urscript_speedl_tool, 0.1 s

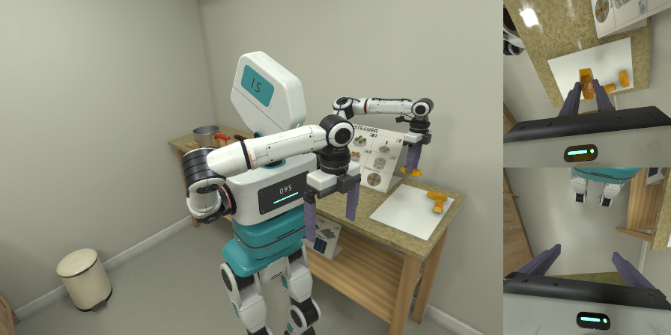R 164 482 584, 0 100 0, 86 0 51, 128. L 614 595 1047, 0 100 -1, 79 0 61, 31. Base. Camera 800, -4 45 89, 100 9 0

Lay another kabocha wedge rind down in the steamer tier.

speedl(in_tool([0.000, 0.000, 0.000, 0.00, 0.00, 0.00]), a=5) # right
rq_move(0) # right
speedl(in_tool([0.000, 0.000, 0.000, 0.00, 0.00, 0.00]), a=5) # left
rq_move(255) # left
set_base([-0.056, 0.000, 0.07])
